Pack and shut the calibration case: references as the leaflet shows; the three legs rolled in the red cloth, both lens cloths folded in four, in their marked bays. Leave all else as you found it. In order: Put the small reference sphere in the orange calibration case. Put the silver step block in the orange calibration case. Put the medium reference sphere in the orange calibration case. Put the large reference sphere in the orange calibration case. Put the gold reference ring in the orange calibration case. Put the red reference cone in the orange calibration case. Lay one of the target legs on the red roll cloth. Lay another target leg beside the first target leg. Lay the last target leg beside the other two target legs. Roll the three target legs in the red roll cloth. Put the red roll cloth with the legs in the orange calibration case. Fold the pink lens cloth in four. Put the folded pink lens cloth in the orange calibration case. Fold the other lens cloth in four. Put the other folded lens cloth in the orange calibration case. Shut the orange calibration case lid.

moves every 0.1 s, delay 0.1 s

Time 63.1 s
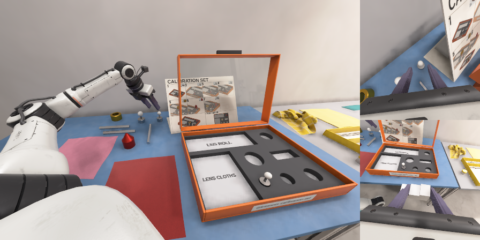C529 R603555256496568573600500505067e607550144 L463572414525582551590500456052e401542324 E545530

hold
hold
hold
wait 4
L501503502500500500497
L502506504
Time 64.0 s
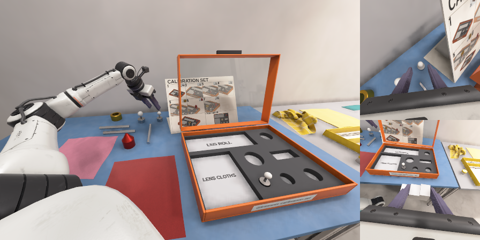C529 R603555256496568573600500505067e607550144 L463572414525582552590500456052e401542324 E545530

L503510506
L504513507
L504515508
L505516509500500500497
L505516510
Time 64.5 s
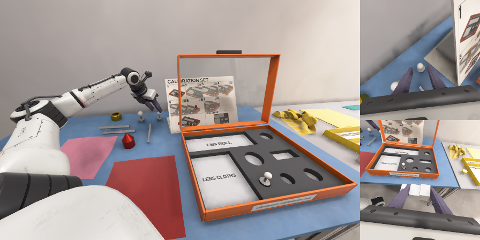C529 R603555256496568573600500505067e607550144 L466579418525582551590500456046e403541326 E545530

L505516509
L504515509
L504513508
L503510506
L502507504
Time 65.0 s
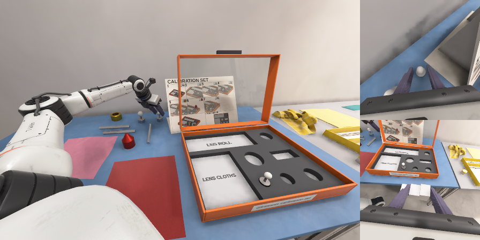C529 R603555256496568573600500505067e607550144 L468587423525582551590500456046e406539328 E545530

L501504502
hold
hold
L499499500500500500493
hold
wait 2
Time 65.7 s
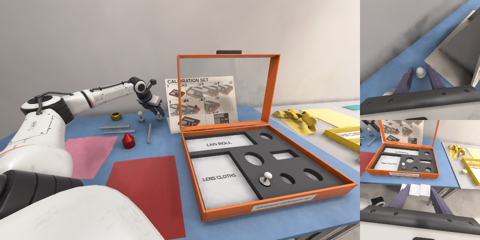C529 R603555256496568573600500505067e607550144 L469588424525582551590500456046e407538329 E545530

hold
L500500500500500500493
hold
L500500500500500500493
hold
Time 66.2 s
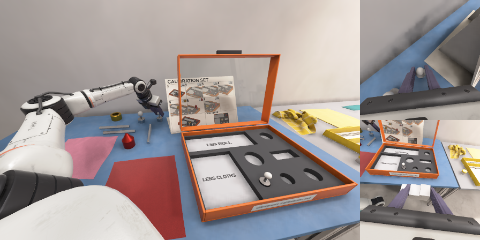C529 R603555256496568573600500505067e607550144 L469588424525582551590500456032e407538329 E545530

L500500500500500500493
hold
hold
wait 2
L499493498
L498484496
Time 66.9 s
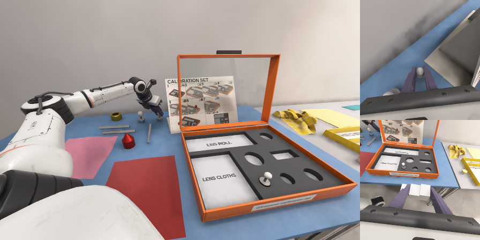C529 R603555256496568573600500505067e607550144 L469588424525582551590500456024e407538329 E545530

L498473495
L497467492
L494465484
L490468474
L487474468
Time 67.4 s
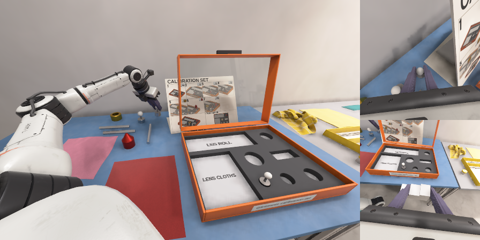C529 R603555256496568573600500505067e607550144 L467575419525582551590500456024e405538327 E545530

L486480464
L485483462e487522485
L487483461e490522488
L493485459500501499500
L499487458499503500500
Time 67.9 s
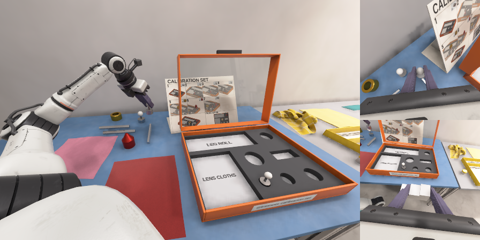C529 R603555256496568573600500505067e607550144 L459563399525582552590500456024e398548320 E545530

L507490458499504500500
L515492459499505500500
L521495460500506500500
L525496461500507500500
L527498462499507500500
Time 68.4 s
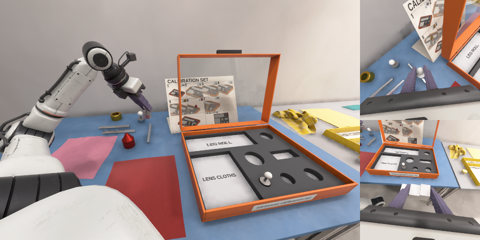C529 R603555256496568573600500505067e607550144 L464557377529582550586501450024e395552317 E545530

L529498463499507500500e506494508
L529499464499507500500
L529498464499507500500
L530498464499507499500
L531498465500507499500
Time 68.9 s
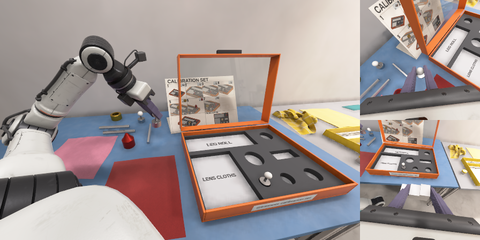C529 R603555256496568573600500505067e607550144 L479557357534582546580501439024e398548320 E545530

L533500468500507500500
L535500470499506500500
L537500472499506499500
L538500475500505499500
L540501478500504500500e526461513
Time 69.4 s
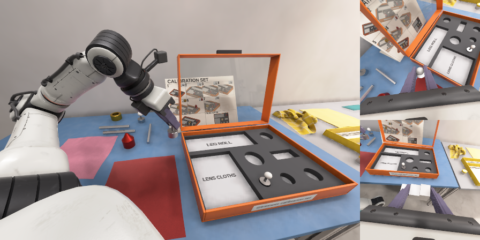C529 R603555256496568573600500505067e607550144 L496556342539582542573501432024e405534327 E545530

L541501481499504500500
L542501483500504499500
L543502484500503499500
L543502487500502499500
L543503488500502499500
